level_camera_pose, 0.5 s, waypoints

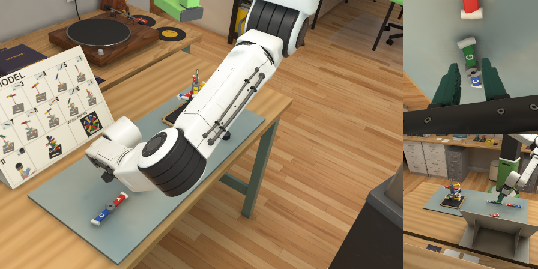R -97 843 812, 16 94 30, -88 0 48, 34. Base. Camera 1683, 6 63 77, 99 -10 0
R476711453516594530412500548034 B500500500

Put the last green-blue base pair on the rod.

R476716454517594530413500549034
